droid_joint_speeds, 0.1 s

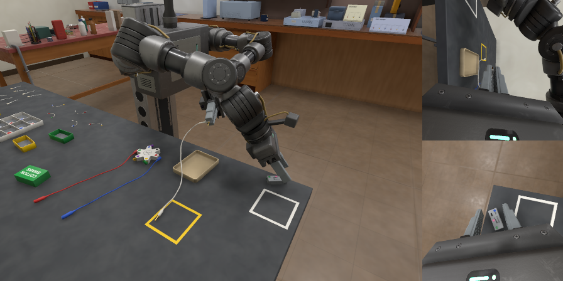R joints -65 147 43 65 -29 26 -70, 765 -356 39, 51 27 -82, 47 -88 0, 44. L joints 95 -14 -103 83 -4 -34 -1, 523 -346 107, 47 -87 -18, -16 -29 94, 7. Torso joints 559. Camera 900 -854 440, -50 68 -54, 81 59 0

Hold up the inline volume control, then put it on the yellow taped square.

[0.01, -0.01, 0.00, 0.03, 0.00, -0.02, 0.01, 0.60, 0.00, -0.01, 0.00, 0.00, 0.00, -0.01, 0.00, 1.00, -0.001]
